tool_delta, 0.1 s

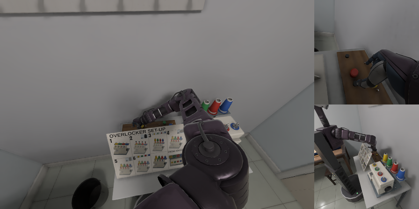R -152 678 409, -15 97 -18, -74 1 68, 33, tips 12 8 105, 13 71 106, 5 37 63, -8 33 56, -18 33 50. Base. Head -45 46. Camera 752, 0 72 69, 100 0 0

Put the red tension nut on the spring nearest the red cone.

R506505512500501497499t500500500i500500500m500500500r500500499l500500499 B500500500 E501500
